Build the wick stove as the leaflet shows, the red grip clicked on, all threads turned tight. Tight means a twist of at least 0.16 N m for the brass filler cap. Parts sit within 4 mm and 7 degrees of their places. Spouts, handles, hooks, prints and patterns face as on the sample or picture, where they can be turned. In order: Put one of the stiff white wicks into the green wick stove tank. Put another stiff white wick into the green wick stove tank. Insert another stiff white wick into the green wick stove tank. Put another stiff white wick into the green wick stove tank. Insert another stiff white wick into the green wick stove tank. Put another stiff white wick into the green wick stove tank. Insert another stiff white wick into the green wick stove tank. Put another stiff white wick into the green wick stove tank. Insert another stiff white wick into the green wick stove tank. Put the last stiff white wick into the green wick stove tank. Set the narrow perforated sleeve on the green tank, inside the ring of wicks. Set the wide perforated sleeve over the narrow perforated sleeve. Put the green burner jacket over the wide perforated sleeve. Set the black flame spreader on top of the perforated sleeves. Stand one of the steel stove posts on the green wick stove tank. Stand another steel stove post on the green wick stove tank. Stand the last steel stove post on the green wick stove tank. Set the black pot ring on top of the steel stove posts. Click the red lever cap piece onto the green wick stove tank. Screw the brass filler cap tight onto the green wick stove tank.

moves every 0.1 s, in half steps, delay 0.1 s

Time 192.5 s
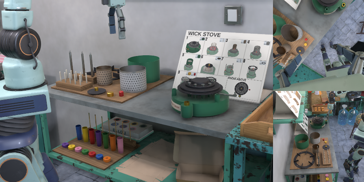C519 R477562611500600500531500405138e411464559

hold
B503498500
B511491500
B521483500
B529475500
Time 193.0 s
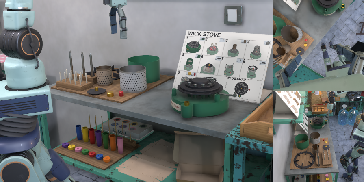C519 R480562610501600499531499405138e413464558

B534471500
B536470500
B534472500
B527478500
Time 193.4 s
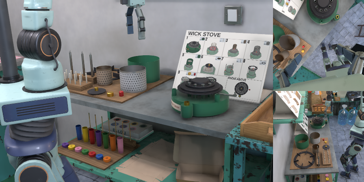C519 R501562602500600500531500405138e435464549

B519484500
B509493500
hold
hold
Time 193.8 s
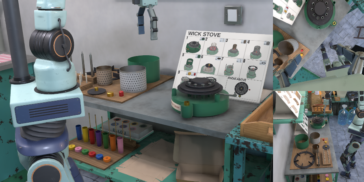C519 R507562599500600500531500405138e441464547

hold
hold
hold
hold
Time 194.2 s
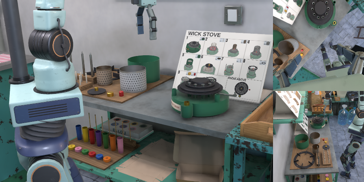C519 R507562600500600500531500405138e441464547

R490480510500498500500
R478466523500496500460
R458486544500492500460
R442522562500488500460
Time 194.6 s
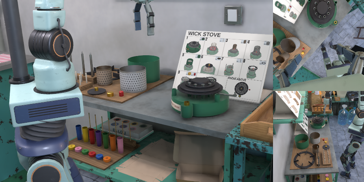C519 R503558603500600500533500406136e440464546

R437542572500486500460
R436544570500486500460
R436542567500488500460
R436542567500488500460
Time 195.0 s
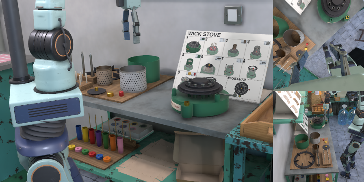C519 R489566618500600499542499409083e439465551

R436544570501488502460
R437542569501486502460
R437542569500486500470
R437542569502488499500
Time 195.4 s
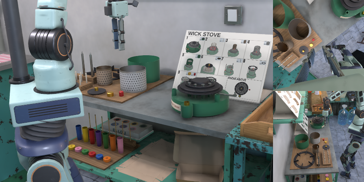C519 R475576633500600499551499414025e441467560

R436542570503488500500
R437542569503486500500
R436544570501486502500
R436544570500488500500
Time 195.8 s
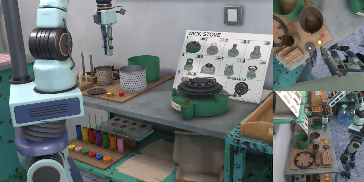C519 R459587650500600499560499420017e441473575

R436542570502488499500
R434542571503486500500e481536562
R436542570501486502500
R436544570500486500500
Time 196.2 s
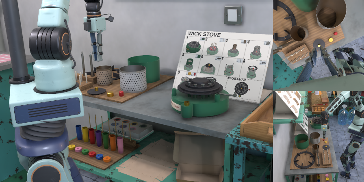C519 R446595663500600499567499425017e438479585

R440542566502488499500
R444538561503488500500
R455530549503490500500
R467522535503494500500
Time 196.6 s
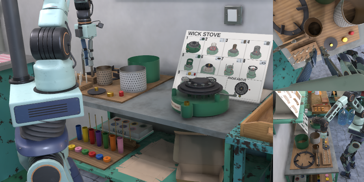C519 R433604678501600499574499432017e433492601

R484510518
hold
hold
hold
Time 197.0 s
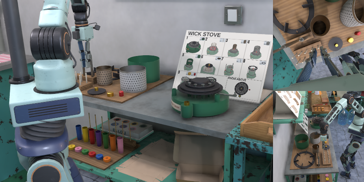C519 R430606680500600500574499433017e432493602

R496522498
R493544498500498503500
R495550497
R499542498
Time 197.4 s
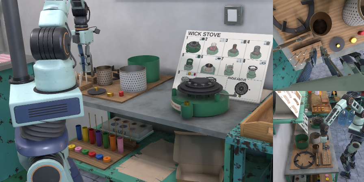C519 R429613680499600499575500434017e433496604

R500524500
hold
hold
R500498500500500500483
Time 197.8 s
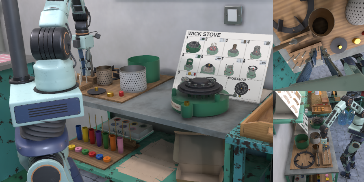C519 R429616680499600500575500434017e433497606

hold
hold
hold
hold
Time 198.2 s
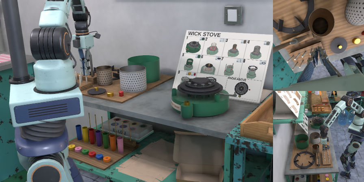C519 R429616680499600500575500434006e433497606

hold
R500496500
R500470500
R502440499
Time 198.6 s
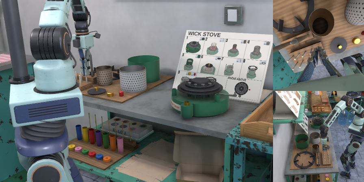C519 R429614680499600499575500434006e433496605

R505414496
R511404491
R535416477
R561436461
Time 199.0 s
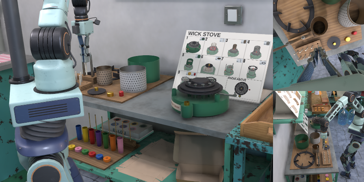C519 R431597679499600500575501434006e433490599

R576464448
R586482444
R590494440
R592496438
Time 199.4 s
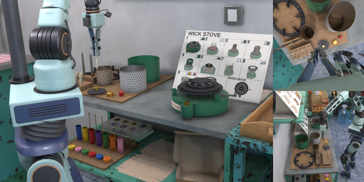C519 R448589668499600500575501434006e439482589

R590494440
R591492441
R589492441
R587494442
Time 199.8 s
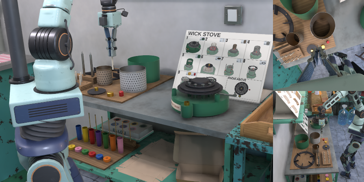C519 R468588655499600500575501434006e445477580

R589494441
R587494442
R590492443
R589492441500498500500
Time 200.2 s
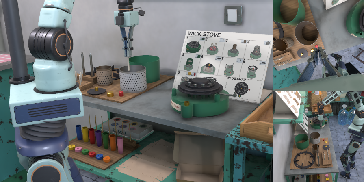C519 R490586641499600500575501434006e452474572

R587494442
R587494442
R590494440
R590494440
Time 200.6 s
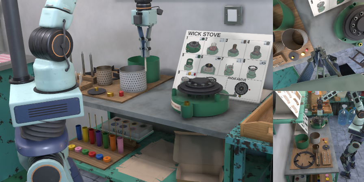C519 R510585628499600500576501435006e459475568

R590492443
R588492444
R591492441
R589494441
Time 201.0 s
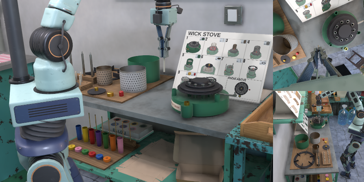C519 R527583617499600500576501435006e464476566

R589494441499498498500
R588494444
R588492444
R590492443
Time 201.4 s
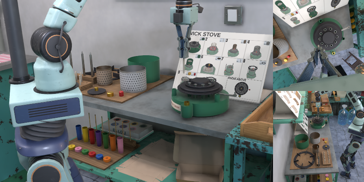C519 R549582603499600500576501435006e476482563

R584494445
R576494451
R561494461
R544496472
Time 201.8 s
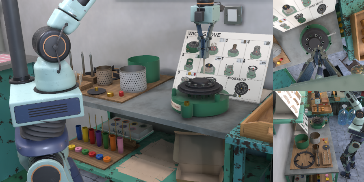C519 R564581593499600500576501435006e484487561

R524498485
R506500495
hold
hold
